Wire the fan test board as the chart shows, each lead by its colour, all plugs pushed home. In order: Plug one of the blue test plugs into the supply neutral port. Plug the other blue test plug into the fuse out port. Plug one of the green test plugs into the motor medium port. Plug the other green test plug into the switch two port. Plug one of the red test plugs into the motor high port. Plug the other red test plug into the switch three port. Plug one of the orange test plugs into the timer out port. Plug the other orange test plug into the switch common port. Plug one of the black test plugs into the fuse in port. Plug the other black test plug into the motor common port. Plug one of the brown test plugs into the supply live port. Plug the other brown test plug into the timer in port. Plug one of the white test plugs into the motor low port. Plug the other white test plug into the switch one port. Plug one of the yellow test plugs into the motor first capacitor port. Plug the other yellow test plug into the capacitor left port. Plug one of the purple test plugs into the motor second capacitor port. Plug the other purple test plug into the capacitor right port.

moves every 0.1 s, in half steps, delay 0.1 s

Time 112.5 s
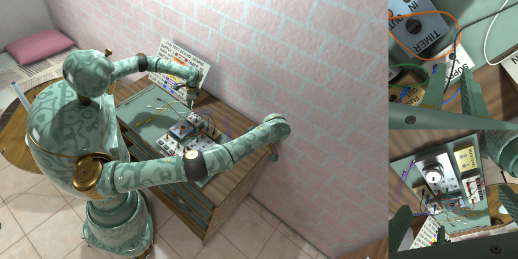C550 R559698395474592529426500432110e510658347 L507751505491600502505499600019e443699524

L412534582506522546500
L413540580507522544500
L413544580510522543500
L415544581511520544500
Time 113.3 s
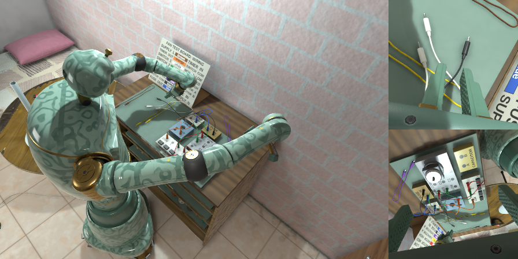C550 R559698395474592529426500432110e510658347 L472767538439576522534500594019e438702526

L477542523509510519500
L489528510506506511500
hold
hold
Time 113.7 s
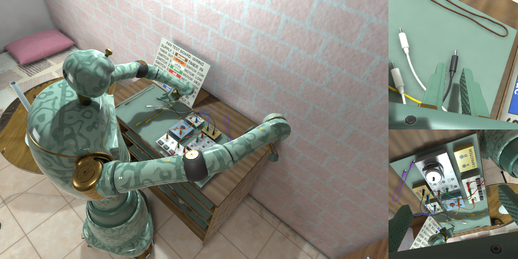C550 R559698395474592529426500432110e510658347 L467775544430563532541500591019e441709521

hold
L492506503501502498500
L483512508
L475520513499500497500
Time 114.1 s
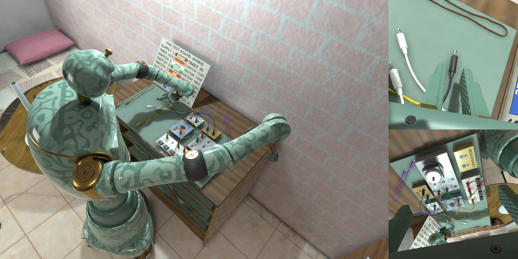C550 R559698395474592529426500432110e510658347 L466776544430563533542499591019e441709521

L471522516499500497500
L476524511499502497500
L486522507
L495518502
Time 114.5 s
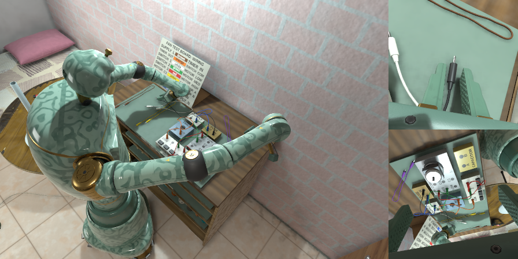C550 R559698395474592529426500432110e510658347 L461781547431564534543499590019e436711523

L498512499
hold
hold
L498500499500500500480
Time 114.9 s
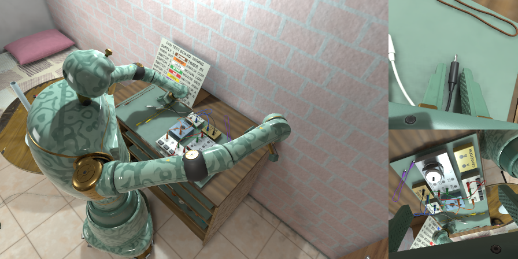C550 R559698395474592529426500432110e510658347 L460784547431564534543499590019e436713522

hold
hold
L500500500
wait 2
L500488500
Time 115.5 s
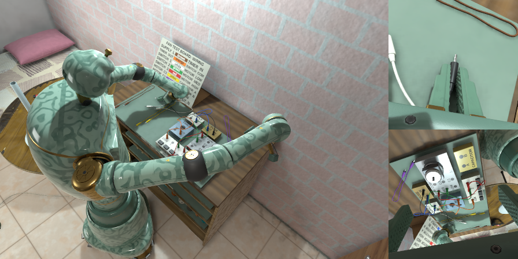C550 R559698395474592529426500432110e510658347 L460783547431564534543499590009e436713522

L501474498499498497500
L506450492496492489500
L515430480492488483500
L528418464489482476500
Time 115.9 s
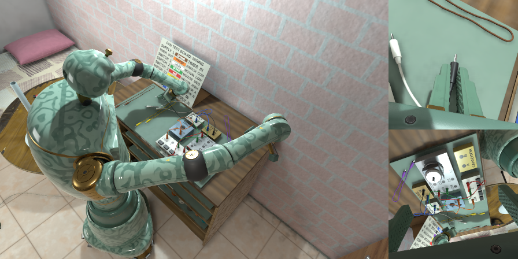C550 R559698395474592529426500432110e510658347 L461776546434568530541499591009e434709525

L542420448487476470500
L558432431486474466500
L568446418489474465500
L575454412492474464500
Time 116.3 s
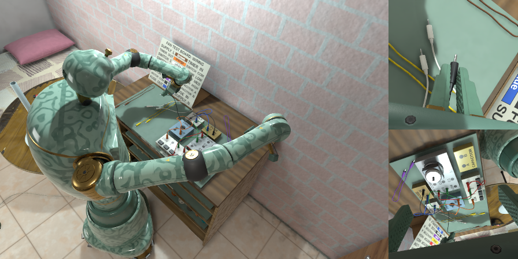C550 R559698395474592529426500432110e510658347 L471762534447584515526499597009e431698530

L576456409492474464500
L578456410492474462500
L578458410495474461500
L580462410497474462500
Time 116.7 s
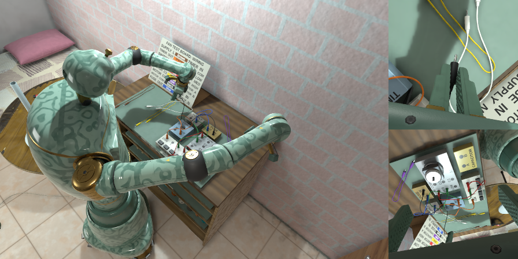C550 R559698395474592529426500432110e510658347 L487753516469595503507499600009e434694530

L581468408498474460500
L581480408500474459500
L582492407502474460500
L581498404504474460500
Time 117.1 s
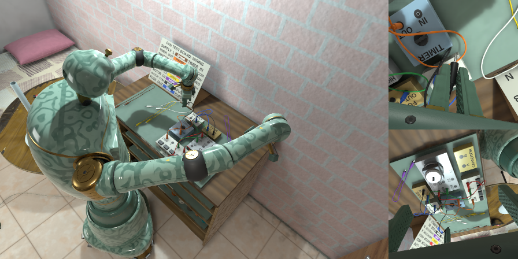C550 R559698395474592529426500432110e510658347 L503748497497600500489500599009e439694527

L582500405507474459500
L582498407508474460500
L582498407510474461500
L578500410512474462500e564526432
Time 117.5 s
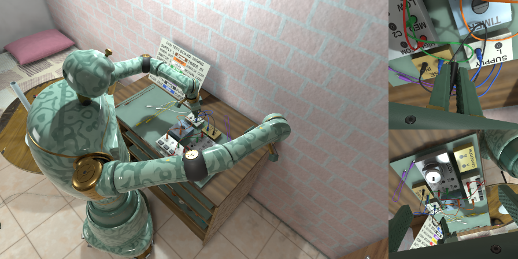C550 R559698395474592529426500432110e510658347 L520748478523597507470500596009e450698519

L574504414514474462500
L561522428516474463500
L547538446515476465500
L528558466515480470500
